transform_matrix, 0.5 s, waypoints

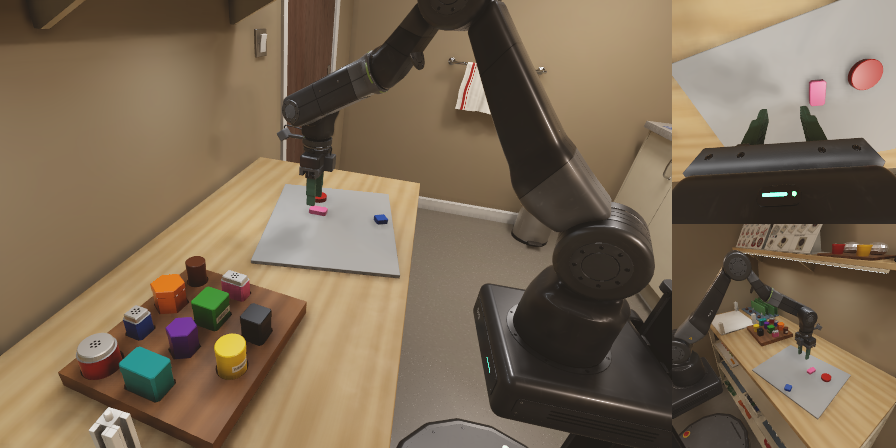R 572 -284 89, -1 1 -100, -7 -100 -1, 46. Camera 384 537 497, 13 -86 -50, -98 -20 8
matrix: 0.998 -0.065 -0.006 0.572 -0.065 -0.998 0.010 -0.284 -0.006 -0.009 -1.000 0.089; gripper: 0.046

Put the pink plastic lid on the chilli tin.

matrix: 0.999 -0.048 -0.002 0.573 -0.048 -0.999 -0.002 -0.348 -0.002 0.002 -1.000 0.058
